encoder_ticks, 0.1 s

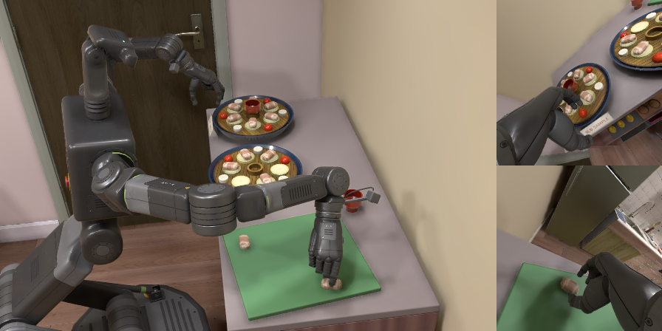R joints 125 56 -128 78 -100 104 -50, 490 -528 56, -1 0 -100, -43 -90 0, 24, tips 15 20 124, 15 74 125, 7 44 74, -10 40 66, -21 39 60. L joints 126 84 -98 132 84 -72 36, 401 295 118, -1 0 -100, -97 26 0, 62, tips 15 -8 124, 24 -85 126, 6 -86 126, -10 -40 66, -22 -39 60. Torso joints 200. Base. Camera 54 -1394 1063, 22 78 -58, 95 -31 -5
3472,2687,594,2934,909,3232,1474,24,15,20,124,15,74,125,7,44,74,-10,40,66,-21,39,60,3476,3007,929,3551,3008,1233,2452,62,15,-8,124,24,-85,126,6,-86,126,-10,-40,66,-22,-39,60,200,0,0,2048

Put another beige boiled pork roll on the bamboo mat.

3459,2696,592,2949,896,3207,1472,24,15,20,124,15,73,125,7,44,73,-10,40,65,-21,39,59,3476,3007,929,3551,3008,1233,2452,62,15,-7,124,24,-85,126,6,-86,126,-10,-40,66,-21,-39,60,200,0,0,2048
